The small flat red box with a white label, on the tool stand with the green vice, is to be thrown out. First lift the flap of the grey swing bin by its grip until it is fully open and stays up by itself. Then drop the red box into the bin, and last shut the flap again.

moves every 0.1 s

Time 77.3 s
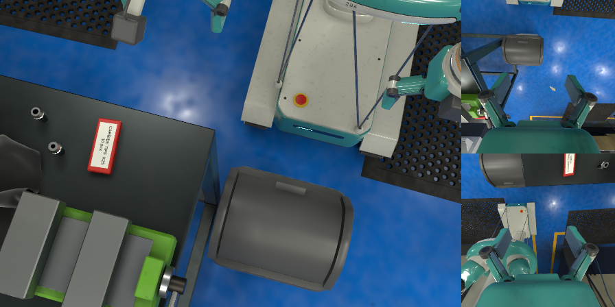C575 R485624329500600500404500527096e506567398 L569650306500600500596500473096e623570351

R501499501 L501499501500500500460
L502505497499499502460
L504513491499498505460
L506521484498496508500
L506527478497494510460
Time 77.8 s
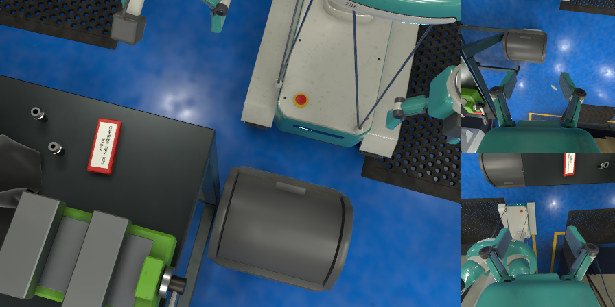C575 R485624329500600500404500527096e506567398 L570658301491600497597508477071e625572349

L507534475497492514460
L507540473496490519470
L506544474496489521500
L504546478498488522500
L503541483499489520500
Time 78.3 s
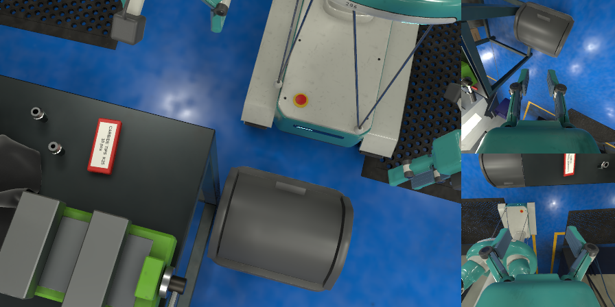C575 R485624329500600500404500527096e506567398 L572681288458590489591541496034e632581337

L503531488499491515500
L502525493499493512500
L501523495500494511500
L501523496501494510500
R502499500 L500523497501494510500
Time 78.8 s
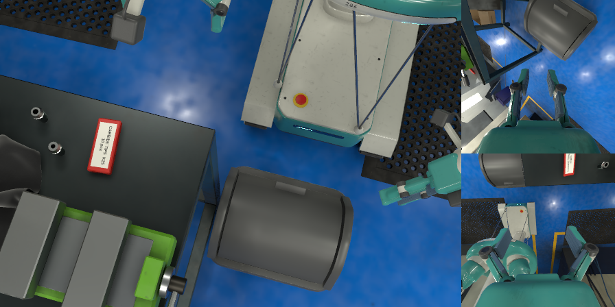C575 R485624329500600500404500527096e506567398 L573696284442580483580560508034e636592328

L499527499501494512500
L498530499502493513500
L498534498503492514500
L496542501505490517500
L494549505506489518500
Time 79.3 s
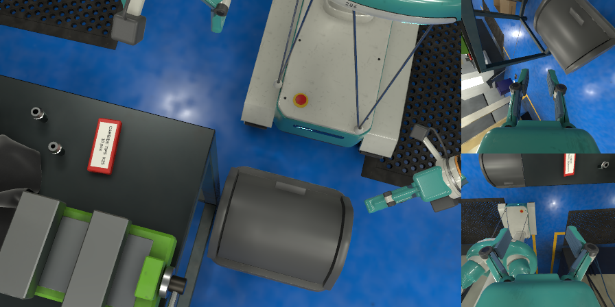C575 R485624329500600500404500527096e506567398 L571717284426563478558577524034e639612318

L492551509507490517500
L490551513509491516500
L489550517510491515500
L488548520510492513500
L487547523509493510500
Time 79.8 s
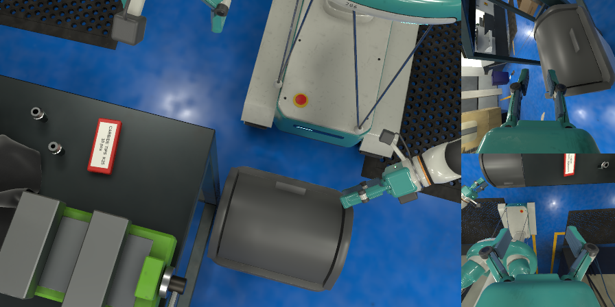C575 R485624329500600500404500527096e506567398 L564745293415546475531583546034e638647314

L486545524509494508500
L486541525509495506500
L486537524507496505500
L487530521505497503500
L489524517504498502500
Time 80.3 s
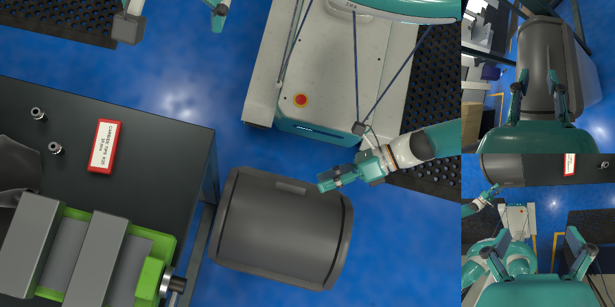C575 R485624329500600500404500527096e506567398 L557766305413541474519578559034e632672320

L491517512503498501500
L493511508502499501500
L496504503
hold
hold
hold
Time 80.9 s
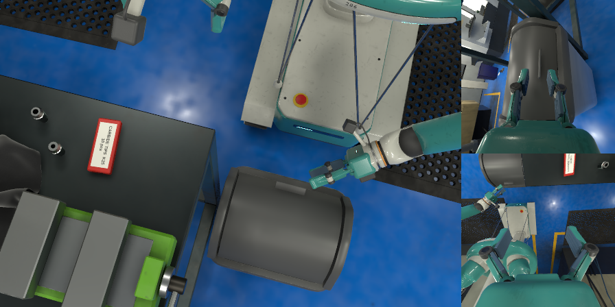C575 R485624329500600500404500527096e506567398 L554770308413541474518577561034e629678323

hold
hold
L501499500
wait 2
L492504499501499500500
L483509498
L480510497
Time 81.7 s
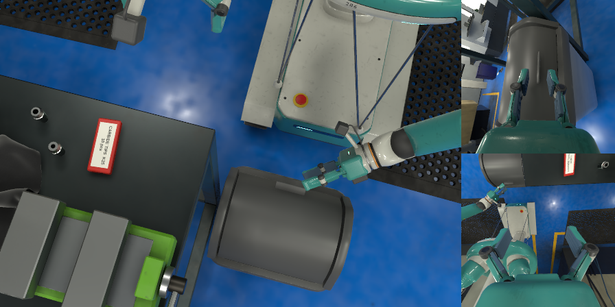C575 R485624329500600500404500527096e506567398 L549773307413541474517576562034e625680325

L482509496500500500466
L487506497
L492503498
L496501499
hold
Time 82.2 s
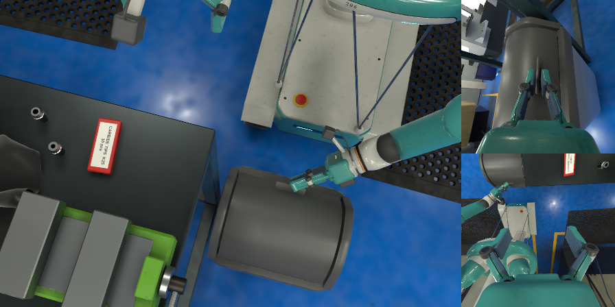C575 R485624329500600500404500527096e506567398 L543776306413541474517576562006e619684328

hold
hold
hold
hold
L501496500505499499500
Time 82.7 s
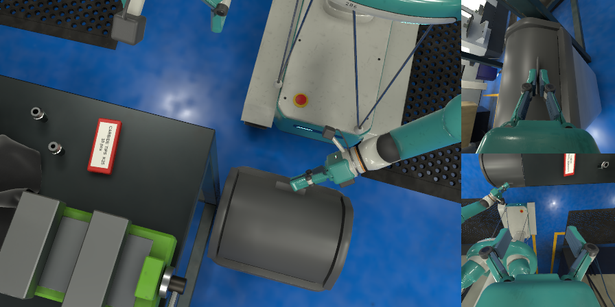C575 R485624329500600500404500527096e506567398 L543775306413541474518576562005e619684328

L502492501509499497500
L502487501514499496500
L501484501518499496500
L501482500519499496500
L500482499519499496500
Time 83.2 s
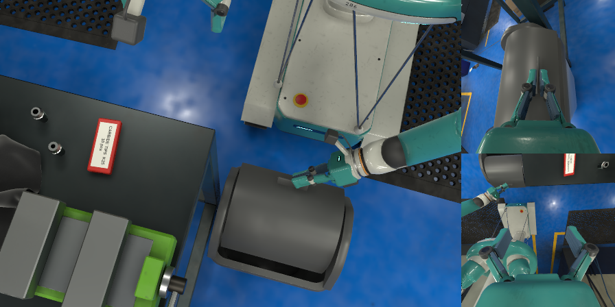C575 R485624329500600500404500527096e506567398 L543767306417554488523554581005e618670321

L500482497519499495500
L500482496519499495500
L499482495519499495500
L499483494519499495500
L498484493519499495500
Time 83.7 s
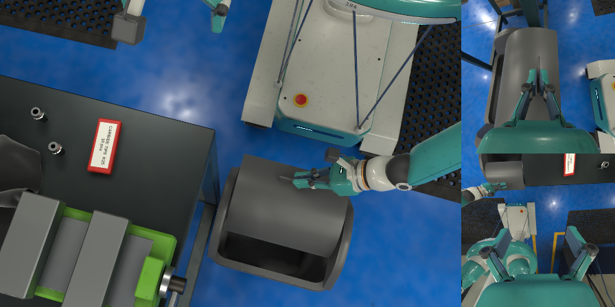C575 R485624329500600500404500527096e506567398 L543758304423563509528521594005e616658318

L498485492519499495500
L497485491519498495500
L497486490519498495500
L497489491517499496500
L498492493514499496500
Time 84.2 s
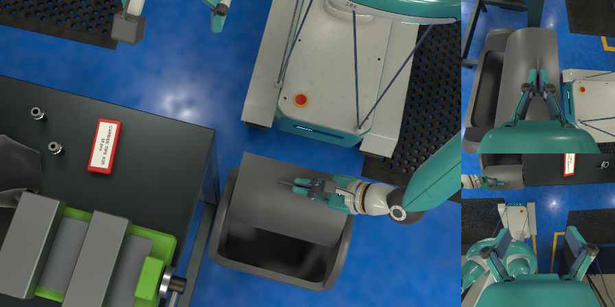C575 R485624329500600500404500527096e506567398 L541750298429563530528487595005e612659319

L499494495510499497500
L499496497507499498500
L500498499
L500499500502499499500
hold
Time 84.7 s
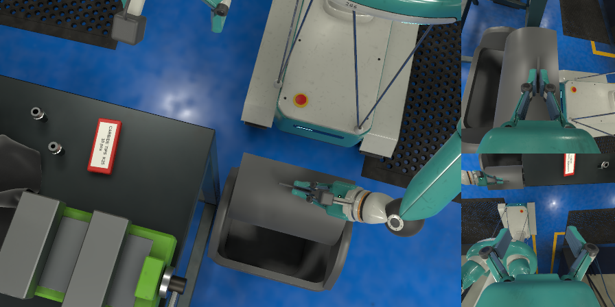C575 R485624329500600500404500527096e506567398 L541749297430563535528478594005e610663321

hold
L500499500501499500520
hold
hold
hold
hold
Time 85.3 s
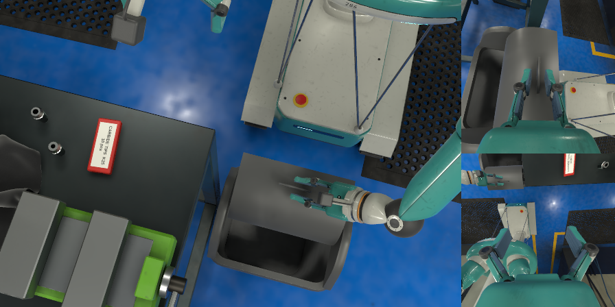C575 R485624329500600500404500527096e506567398 L541749297430563535527477594026e610664321

hold
hold
hold
R496506497500500500474 L504496499500500500508
R489514493 L507494498
R483521490500499500500 L509493497
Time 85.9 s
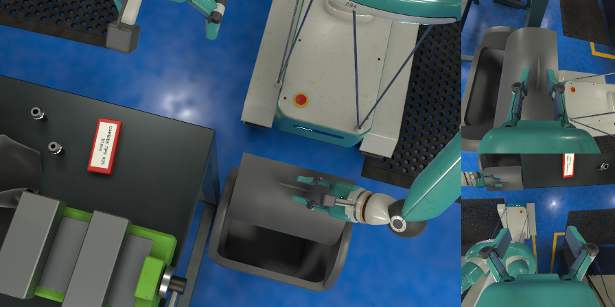C575 R483627328501600500404500527096e505568396 L542748296430563535527477594034e611662320

R479525488500498501500 L510491497
R476530486500498501500 L511489496
R472534483499497501500 L512489496
R470537482499497500500 L513489495
R471537482499497500500 L513489495
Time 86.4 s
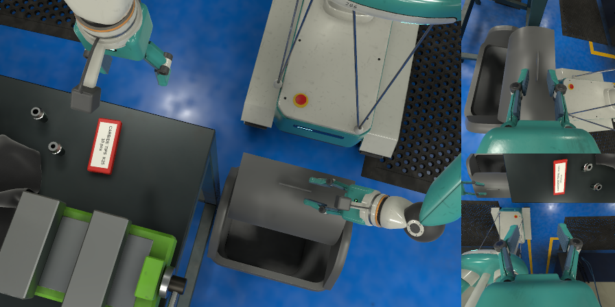C575 R468645319501600500403501523070e497579384 L548743294430563535526477594034e616656318

R471537483499497501500 L511490496500500500500
R472537484500497501500 L510490496
R474536484500498501500 L509492497
R478535486499498501500 L508494498
R483530489 L505496500
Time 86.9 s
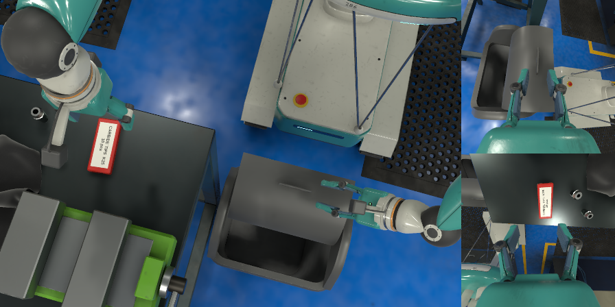C575 R452666310501600501402500518070e490598372 L553739292430563535526477594034e619651316

R487525492499499501500
R492520495
R497515498
R500507500
hold
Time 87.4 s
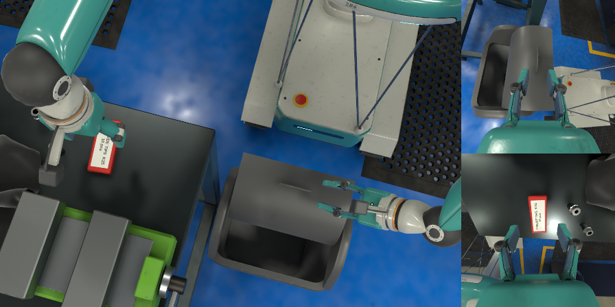C575 R448677307500600500401500517070e487607368 L553738292430563535526477594034e620651316

hold
hold
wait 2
R502497501
R503497501
hold
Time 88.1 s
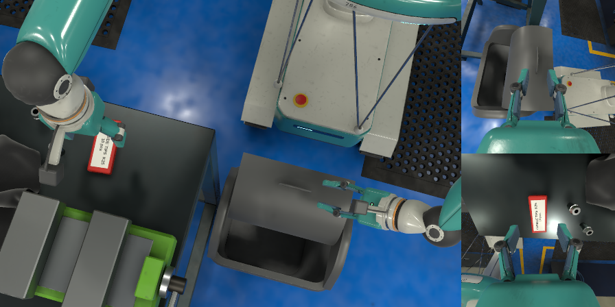C575 R448676308500600500401500517070e487607368 L553738292430563535526477594034e620651316

hold
hold
R500511502500499500500
R500523502
R500527502
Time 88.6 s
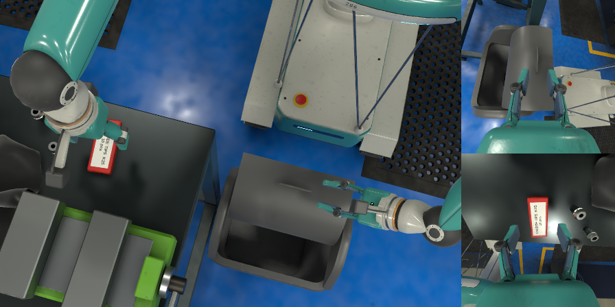C575 R448682308500600500401500516070e487609368 L553738292430563535526477594034e620651316

R500524501500500500460
R501517501500500500460
R501511501500500501460
R502505501500500501460
R502500501500500500460
